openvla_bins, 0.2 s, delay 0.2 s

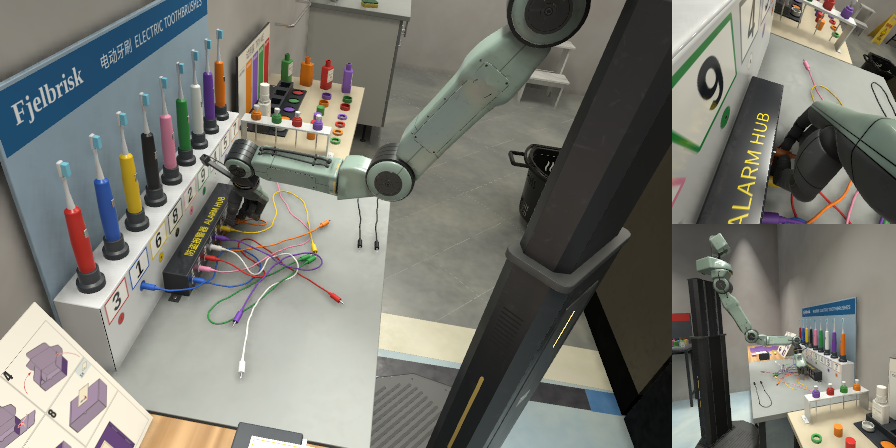R -271 -1 1320, -39 83 41, 36 -27 89, 0, tips 21 41 129, 25 67 131, 8 54 75, -13 51 67. Base. Camera 844, 11 -79 -60

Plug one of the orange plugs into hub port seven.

127 128 128 128 128 130 0 129 134 124 129 122 124 128 128 129 128 128 128 128 128 128
